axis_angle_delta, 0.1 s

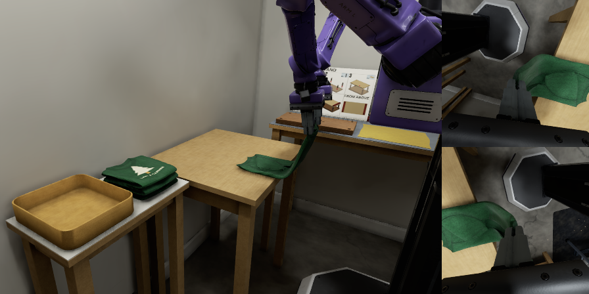R 291 -72 916, -16 14 -98, -99 0 16, 4. L 290 56 916, -16 -14 -98, 99 0 -16, 4. Base. Camera 127 920 1149, 46 -82 -34, -87 -50 4

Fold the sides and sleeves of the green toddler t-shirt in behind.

right position: 2.2 -0.1 1.1; rotation: -0.11 -0.99 0.00 2.2; gripper: 0.0
left position: 2.2 -0.1 1.1; rotation: 0.21 -0.98 0.00 2.1; gripper: 0.0
base: 0.0 0.0 0.0
